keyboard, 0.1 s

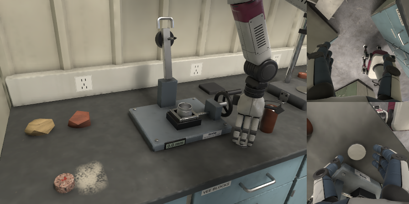R 324 459 661, -1 100 -2, -38 -2 -93, 74, tips 0 -47 145, 23 45 146, 0 45 147, -23 45 146. L -225 301 44, 1 100 0, 37 0 93, 126, tips 0 76 145, 23 -74 147, 0 -74 147, -23 -74 147. Camera 503, 2 47 88, 100 -3 0

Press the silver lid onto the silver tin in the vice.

R> f4 x1 thumb 0 3 0 index 0 -2 0 middle 0 -3 0 ring 0 -3 0
